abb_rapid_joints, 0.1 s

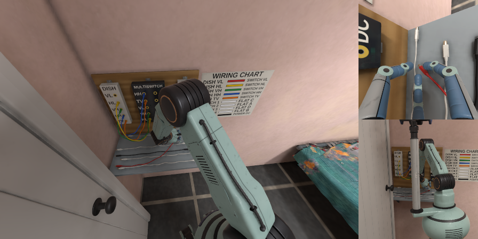R joints -13 40 110 94 -42 145, 537 -39 884, 40 -57 -72, -41 59 -70, 25, tips 0 -20 147, 18 10 147, -17 10 147. Torso joints 288. Base. Head -25 43. Camera 46 175 1544, 66 -31 -69, -42 -91 0
MoveAbsJ [-12.7,39.5,109.9,93.7,-41.8,144.9], vmax, fine, tool0;
g_MoveTo 24.7;
Set_thumb [0.0,-20.3,146.7];
Set_index [17.7,10.5,146.7];
Set_middle [-17.5,10.1,146.6];
Set_torso [287.9];
Set_base [0.0,0.0,0.0];
Set_head [-24.9,43.5];

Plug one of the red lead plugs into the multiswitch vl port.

MoveAbsJ [-12.1,40.5,108.1,96.0,-39.6,141.8], vmax, fine, tool0;
g_MoveTo 24.8;
Set_thumb [0.0,-20.4,146.7];
Set_index [17.6,10.3,146.7];
Set_middle [-17.6,10.2,146.5];
